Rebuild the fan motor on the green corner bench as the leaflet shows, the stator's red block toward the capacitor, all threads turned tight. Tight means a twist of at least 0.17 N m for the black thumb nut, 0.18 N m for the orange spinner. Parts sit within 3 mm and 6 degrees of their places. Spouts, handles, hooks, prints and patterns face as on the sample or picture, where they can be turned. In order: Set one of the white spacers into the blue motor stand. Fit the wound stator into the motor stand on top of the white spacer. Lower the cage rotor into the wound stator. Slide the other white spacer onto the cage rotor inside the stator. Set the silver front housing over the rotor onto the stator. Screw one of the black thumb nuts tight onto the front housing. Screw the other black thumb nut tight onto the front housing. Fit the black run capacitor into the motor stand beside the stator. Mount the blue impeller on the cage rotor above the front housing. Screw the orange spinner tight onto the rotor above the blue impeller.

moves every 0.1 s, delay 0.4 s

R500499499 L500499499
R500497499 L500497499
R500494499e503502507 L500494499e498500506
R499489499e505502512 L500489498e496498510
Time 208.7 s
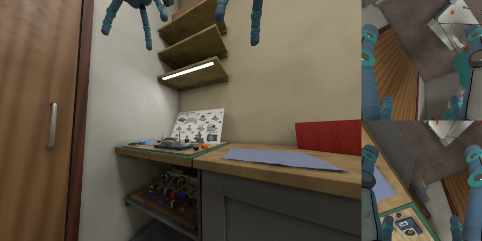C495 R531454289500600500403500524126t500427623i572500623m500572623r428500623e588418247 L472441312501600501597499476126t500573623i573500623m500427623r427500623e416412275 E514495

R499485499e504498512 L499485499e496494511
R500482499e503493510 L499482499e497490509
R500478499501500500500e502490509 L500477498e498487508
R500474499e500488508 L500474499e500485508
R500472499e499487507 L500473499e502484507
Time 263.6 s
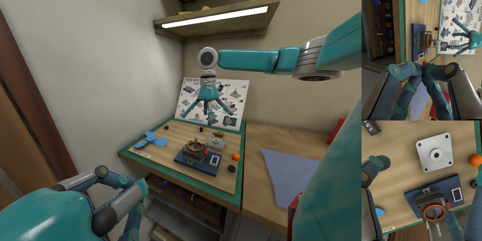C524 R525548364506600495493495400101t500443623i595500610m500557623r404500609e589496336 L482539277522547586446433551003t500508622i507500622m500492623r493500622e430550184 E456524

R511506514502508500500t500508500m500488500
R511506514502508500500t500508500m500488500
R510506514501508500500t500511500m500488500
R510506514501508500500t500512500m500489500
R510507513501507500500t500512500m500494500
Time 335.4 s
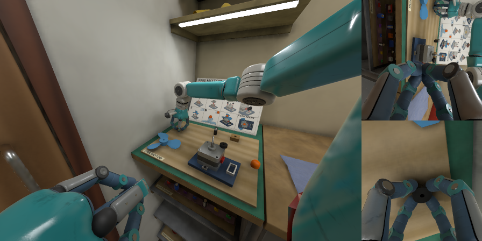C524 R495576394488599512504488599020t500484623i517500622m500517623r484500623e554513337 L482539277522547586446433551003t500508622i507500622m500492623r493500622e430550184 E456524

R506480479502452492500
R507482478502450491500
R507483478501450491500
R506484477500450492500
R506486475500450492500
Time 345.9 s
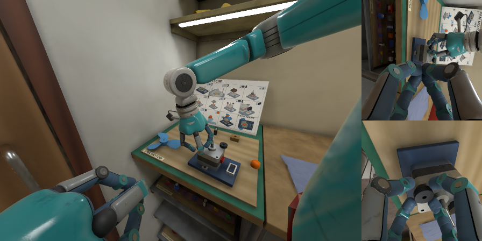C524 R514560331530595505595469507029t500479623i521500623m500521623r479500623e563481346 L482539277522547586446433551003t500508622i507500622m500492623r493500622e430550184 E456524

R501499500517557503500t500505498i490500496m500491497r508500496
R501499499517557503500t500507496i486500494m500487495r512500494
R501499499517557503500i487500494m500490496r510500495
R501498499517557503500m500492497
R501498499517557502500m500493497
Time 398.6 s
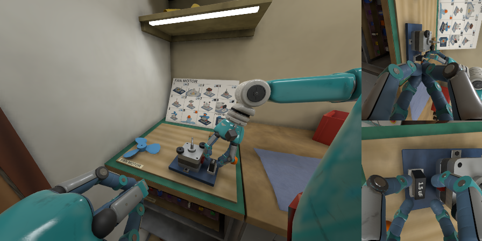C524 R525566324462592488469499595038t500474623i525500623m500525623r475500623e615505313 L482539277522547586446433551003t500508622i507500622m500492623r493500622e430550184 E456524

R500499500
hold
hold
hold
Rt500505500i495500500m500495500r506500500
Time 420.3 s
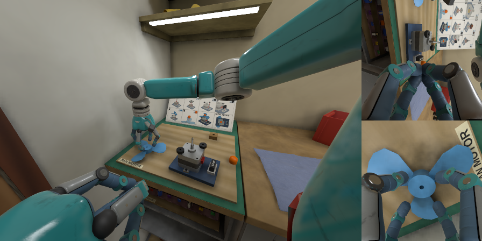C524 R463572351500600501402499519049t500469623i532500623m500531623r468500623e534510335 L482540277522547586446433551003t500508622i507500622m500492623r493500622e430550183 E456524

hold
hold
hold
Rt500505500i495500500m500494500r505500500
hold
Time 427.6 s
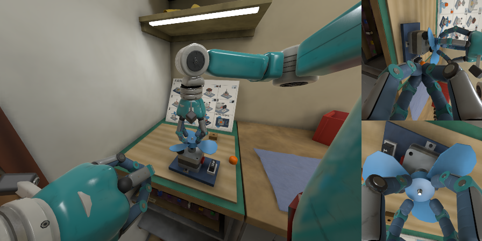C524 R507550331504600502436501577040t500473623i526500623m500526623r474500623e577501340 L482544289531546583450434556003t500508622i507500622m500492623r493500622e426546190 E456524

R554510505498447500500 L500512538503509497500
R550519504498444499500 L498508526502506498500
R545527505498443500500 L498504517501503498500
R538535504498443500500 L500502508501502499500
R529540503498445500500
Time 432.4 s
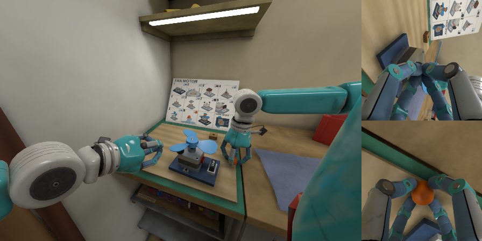C524 R546577336500600501440500420026t500482624i520500624m500521624r481500624e614513310 L481554321555537574459434563003t500508622i507500622m500492623r493500622e415521221 E456524

R494474499500487500500t500511495i484500492e498488510
R488464499500473499500e495482517
R483458497499462499500e491478523
R479456497499458499500e487478525
R475457496499457500500e480481526
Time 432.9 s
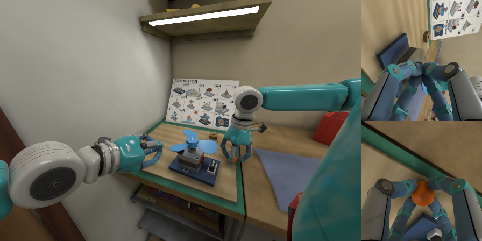C524 R545574336500600501444500417024t500483623i519500623m500520622r482500623e614511311 L481554321555537574459434563003t500508622i507500622m500492623r493500622e415521221 E456524

R470460496499457500500e474489526
R465467495499458500500
R459474494499458500500e458498528
R456483494499457500500e455497527
R455491495500457500500e454495524
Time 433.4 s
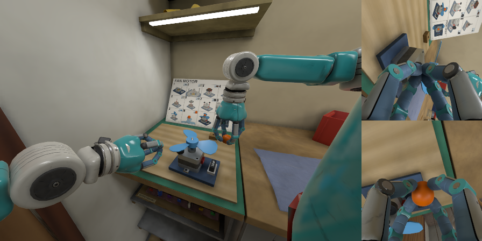C524 R535552334500600501513501401024t500483623i519500623m500520622r482500623e608501323 L481554321555537574459434563003t500508622i507500622m500492623r493500622e415521221 E456524

R462500495500462500500e461498517
R475507496500470500500
R487508498500481500500
R496503499500492501500
hold
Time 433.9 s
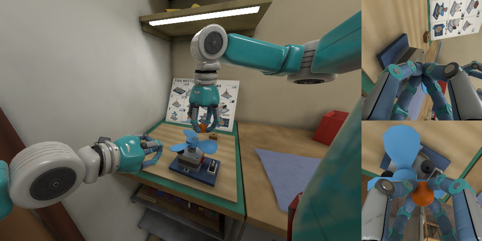C524 R512542331500600500580500439024t500483623i519500623m500520622r482500623e587499337 L481554321555537574459434563003t500508622i507500622m500492623r493500622e415521221 E456524

hold
hold
R500504499 L504502503
R500508499 L507504507
R501509499 L509506509
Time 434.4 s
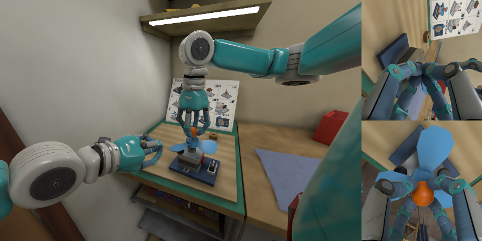C524 R507545331500600500591500460024t500483623i519500623m500520622r482500623e579500339 L481554321555537574459434563003t500508622i507500622m500492623r493500622e415521221 E456524

R501507500 L509507510
R500504499 L509507510
L510507510
R501500499 L510507509
L508506508
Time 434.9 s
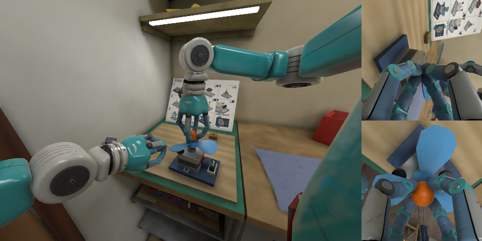C524 R507548331500600501591500459024t500483623i519500623m500520622r482500623e579501339 L484557324556537574459434564003t500508622i507500622m500492623r493500622e418520224 E456524

hold
L501499501
hold
hold
hold
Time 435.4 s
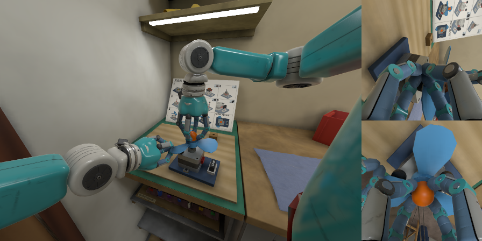C524 R507549331500600501591500459023t500483623i519500623m500520622r482500623e579502338 L488561329556537574459434563003t500508622i507500622m500492623r493500622e424515232 E456524

R501501500500506500500
R501501500500514500500
R501501499500531500500
R501502499500547500500
R502502500500555500500
R502501500500556501500e501503498
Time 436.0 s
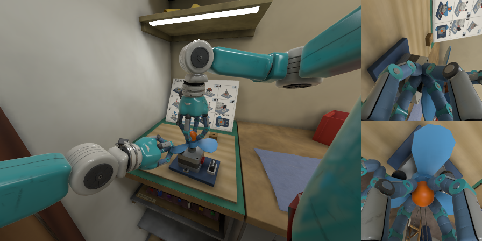C524 R507549331500600501589501454023t500483623i519500623m500520622r482500623e580502339 L488561330556537574459434563003t500508622i507500622m500492623r493500622e425515232 E456524

R501502499500556501500
R501502499500557500500e500505498
R501501499500557500500e500500500
R501501499500557500500
R501501499500557501500e500501499
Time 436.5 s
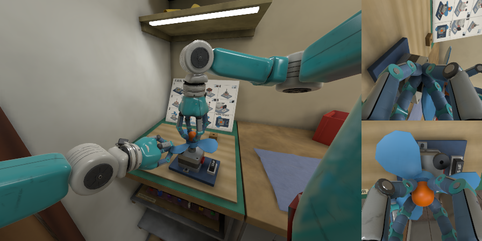C524 R507549331500600500532501405023t500483623i519500623m500520622r482500623e580505337 L488561330556537574459434563003t500508622i507500622m500492623r493500622e425515232 E456524

R501501499500557501500e501499500
R501501499500557500500
R500501499500557500500e499501500
R500501499501557501500e500499500
R500501499501556501500i484501492m501485493e501502499
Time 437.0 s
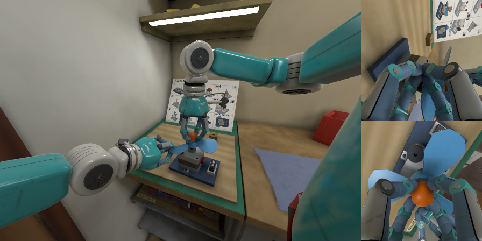C524 R507549331500600500427500431023t500483623i519500623m500520622r482500623e580505337 L488561330556537574459434563003t500508622i507500622m500492623r493500622e425515232 E456524

R500501499500556501500e500499500
R500501499500557501500 Le501504498
R500501500500557501500i484501492m501485493e500500500
R500501499500557501500i484501492m501485493e500500500
R500501500501557500500i484501492m501485493
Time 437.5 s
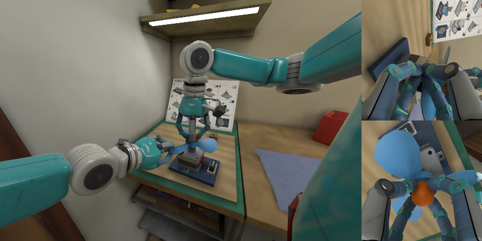C524 R507549331500600500404500527023t500483623i519500623m500520622r482500623e580505337 L488561330555537574459434563003t500508622i507500622m500492623r493500622e425514232 E456524

R500501500501557500500i484501492m501485493e500503499
R500501500501557501500i484501492m501485493e501499500
R501501500501557501500i484501492m501485493
R501501500500557501500i484501492m501485493e501499500
R501501500500557501500i484501493m501485493r515501493
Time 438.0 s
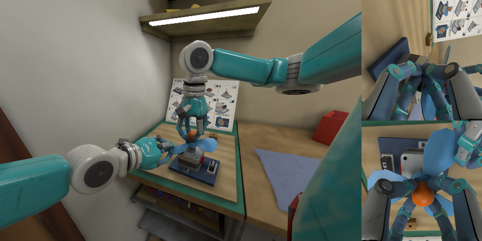C524 R507549331500600500474500597023t500483623i519500622m500520622r482500623e579506337 L488561330556537574459434563003t500508622i507500622m500492623r493500622e425516232 E456524

R501501501501557500500i484501493m501485493r515501493e499505498
R501501500501553500500i484501492m501485493r515501492
R501501500500534500500i483501492m502485493r515501492
R501501500500513500500i483501492m502485493
Ri483501492m502485493r515501493
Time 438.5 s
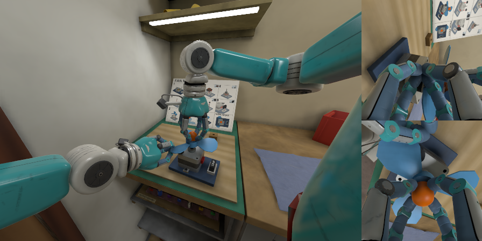C524 R507549331500600500562500578023t500483623i519500622m500520622r482500623e580506337 L489561330556537574459434563003t500508622i507500622m500492623r493500622e425516232 E456524

Ri484501492m502485493r515501493
Rt500508496i487501495m501488495r512501495
R501499500500499499500t500503499i496500499m500496499r504500499
R501497500500497499500t500499500i501500500m500501500r499500500
R501496500500489500500t500498500i502500500m500502500r498500500
R501496500500478500500t500497500i503500500m500503500r497500500
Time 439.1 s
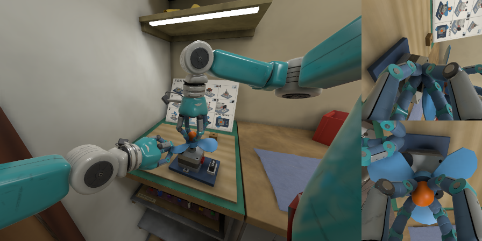C524 R507549331499600500592501539023t500483623i519500623m500520622r482500622e579508336 L488561330556537574459434563003t500508622i507500622m500492623r493500622e425516232 E456524

R501496499500462500500t500496499i504500499m500504499r496500499
R501497499500449500500t500494500i504500500m500504500r495500500
R500498499500442499500m500502500r496500500
R500499500500441499500
R500499500499441499500t500499500
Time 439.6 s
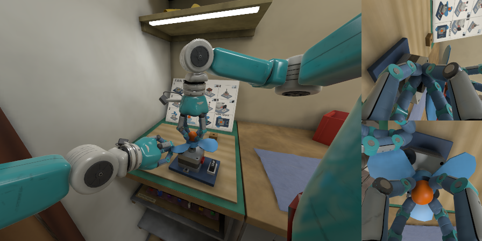C524 R507549331500600500584500554029t500480623i521500623m500522623r480500623e579507336 L488561330556537574459434563003t500508622i507500622m500492623r493500622e425515232 E456524

R501499499499441499500
R501498499499441500500
R501498499499441500500
R500499499499441500500
R500499500500440499500
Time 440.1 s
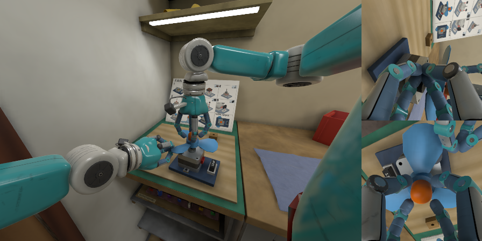C524 R507548331500600500487500599037t500475623i525500623m500525623r475500623e580501339 L488561330556537574459434563003t500508622i507500622m500492623r493500622e425515232 E456524

R500499500500440499500
R501498500499441500500
R501499499499441500500
R501499499500441499500
R500499499500441499500
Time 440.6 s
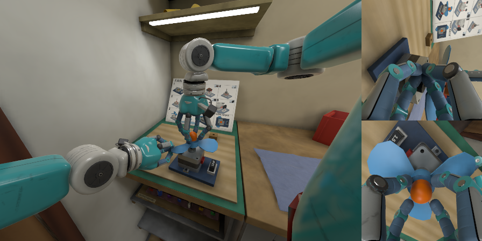C524 R507548331500600500406500534037t500475623i525500623m500525623r475500623e580496340 L488561330556537574459434563003t500508622i507500622m500492623r493500622e425515232 E456524

R500498499499441500500
R501498500499441500500
R501499500500441500500
R500499499500440500500
R500498499500440499500
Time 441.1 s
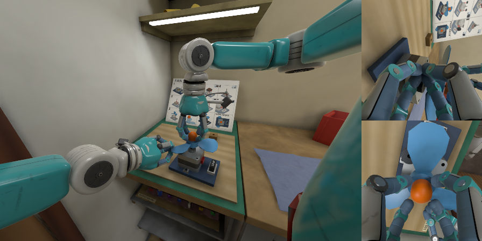C524 R507548331500600500426500433037t500475623i525500623m500525623r475500623e580492341 L488561330556537574459434563003t500508622i507500622m500492623r493500622e425515232 E456524

R500499499500441499500
R501499499499441500500
R501499500499441500500
R501498500500441500500
R500499499500441500500
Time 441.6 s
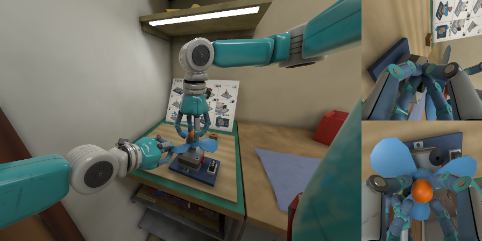C524 R507548331500600500526500403037t500475623i525500623m500525623r475500623e579488342 L488561330556537574459434563003t500508622i507500622m500492623r493500622e425516232 E456524

R500499499500445500500
R501499499500465499500
R501498499500486499500
hold
hold
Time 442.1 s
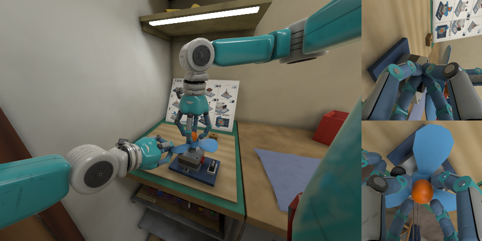C524 R507548331500600500597500477037t500475623i525500623m500525623r475500623e579486342 L488561330556537574459434563003t500508622i507500622m500492623r493500622e425516232 E456524

R500499500500502501500t500504500i496500500m500497500r504500500
R500499500500504501500t500505500i495500500m500496500
R501499500500508500500r505500500
R501499500500515500500t500505500i495500500m500496500r505500500
R501500499500532501500t500505500i495500500m500496500r505500500
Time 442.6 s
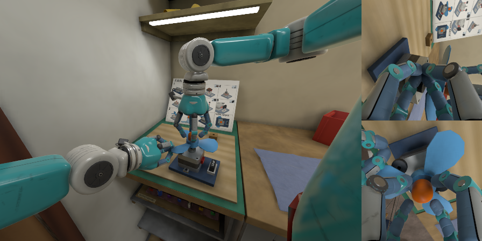C524 R507548331500600500600500499037t500475623i525500623m500525623r475500623e579485343 L488561330556537574459434563003t500508622i507500622m500492623r493500622e425516232 E456524

R500501499500549501500t500505500i495500500r505500500
R501501499500558500500t500501499i498500499m500499499r502500499
R501502500500560500500t500505497i492500496m500493497r508500496
R500502500500559500500t500509495i486500493m500487494r514500493
R500501499500559500500t500511495i483500492m500484493r517500492
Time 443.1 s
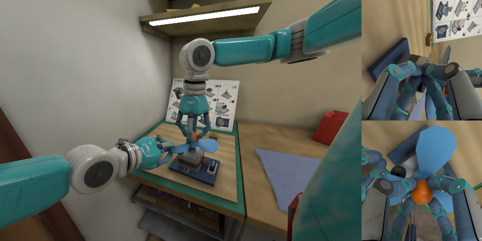C524 R507548331499600500593501463026t500481623i519500624m500521623r480500624e579486342 L488561330556537574459434563003t500508622i507500622m500492623r493500622e425516232 E456524

R501501499501560500500
R501501499501560501500
R501501500500559501500
R501501500500559500500
R501500499500560500500
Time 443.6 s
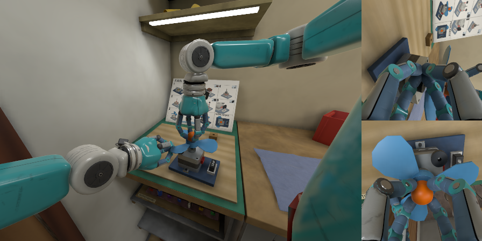C524 R507549331500600500510500400024t500482622i518500623m500519622r481500623e579489342 L488561330556537574459434563003t500508622i507500622m500492623r493500622e425516232 E456524

R500500499500560501500
R500501499500559501500
R500501500500559501500e500507498
R501500500500559500500
R501500500500560500500
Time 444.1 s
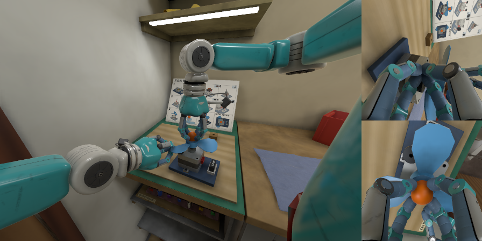C524 R507549331500600500422500437024t500482623i518500623m500519622r482500623e580493341 L488561330556537574459434563003t500508622i507500622m500492623r493500622e425516232 E456524

R500501500500560501500
R500500499500559501500
R500500500500559500500
R500501500500560500500
R501500500501560501500
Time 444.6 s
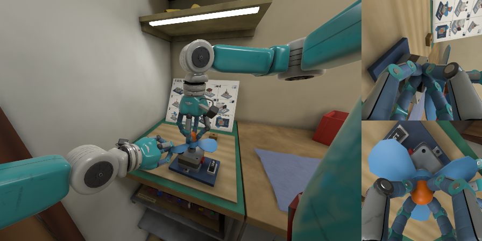C524 R507549331500600500413500550023t500482623i518500623m500519622r482500623e580497340 L488561330556537574459434563003t500508622i507500622m500492623r493500622e425515232 E456524

R501500500501560501500
R501500499500559501500e500509497
R501500500500559500500
R501500500500559500500
R500500500500556501500
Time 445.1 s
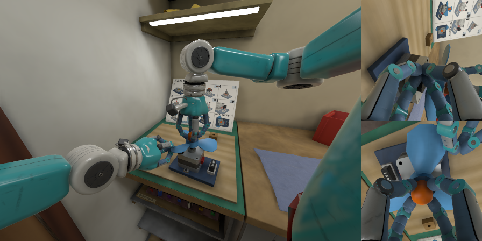C524 R507549331499600500504500600023t500482623i518500623m500519622r482500623e580502338 L488561330556537574459434563003t500508622i507500622m500492623r493500622e425515232 E456524

R501500499501536501500
hold
R500500499500502500500
hold
hold
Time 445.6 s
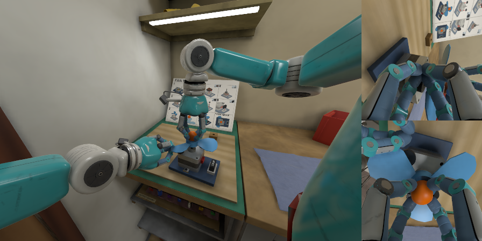C524 R507549331499600500588501548023t500482623i518500623m500519622r482500623e580507336 L488560330556537574459434563003t500508622i507500622m500492623r493500622e425516232 E456524

R501499500500498500500t500508496i488500494m500489495r512500494
R501499500500495500500t500503499i496500499m500496499r504500499
R500498500500488500500t500499500i501500500m500501500r499500500
R500498499500478499500t500498500i502500500m500502500r498500500
R500498499500462499500t500497500i503500500m500503500r497500500
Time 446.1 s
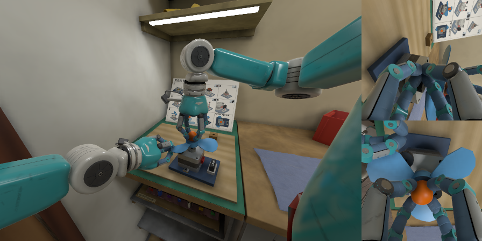C524 R507549331499600500590501543024t500482623i518500623m500519622r482500623e579508336 L488561330556537574459434563003t500508622i507500622m500492623r493500622e425516232 E456524

R501498499500448500500t500496500i504500500m500504500r496500500
R501498500500442500500
R501499500500442500500t500497500i503500500m500502500r497500500
R500499500500442499500t500498500i502500500r498500500
R500498499500441499500t500498500m500501500
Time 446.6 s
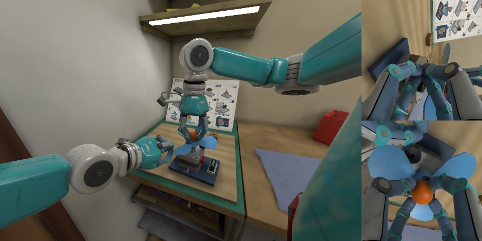C524 R507548331500600500563500577029t500479623i521500623m500522622r479500623e579506337 L488561330556537574459434563003t500508622i507500622m500492623r493500622e425516231 E456524

R500499499499441499500i501500500r499500500
R501499499499441500500
R501499500500441500500
R501498499500441500500
R500498499500441499500
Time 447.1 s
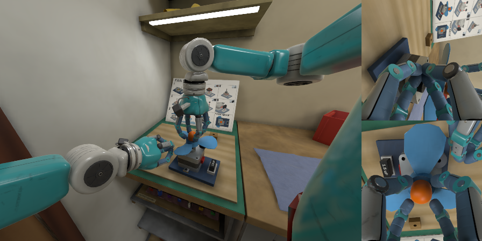C524 R507548331500600500462500592036t500475623i525500623m500525623r475500623e580500339 L488561330556537574459434563003t500508622i507500622m500492623r493500622e425516231 E456524

R500499499500442499500
R500499500500442500500
R501499500500441500500
R501499499500441499500
R500498499500441499500
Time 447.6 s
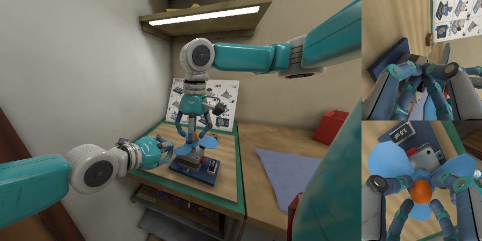C524 R507548331500600500400500509037t500475623i525500623m500525623r475500623e580495340 L488561330556537574459434563003t500508622i507500622m500492623r493500622e425516232 E456524

R500499500500441499500
R501499500500442500500
R501499499500442500500
R501498499500441499500
R500498499500441499500
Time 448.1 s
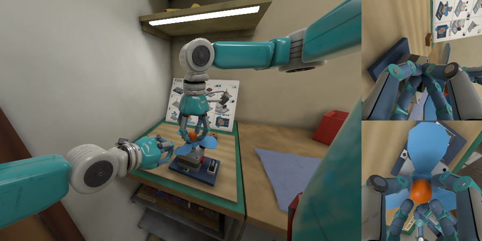C524 R507548331500600500445500416037t500475623i525500623m500525623r475500623e580491341 L488561330556537574459434563003t500508622i507500622m500492623r493500622e425516232 E456524

R500499500500441500500
R501499500500441500500
R501498499500441499500
R500498499500441499500
R500499499499446500500
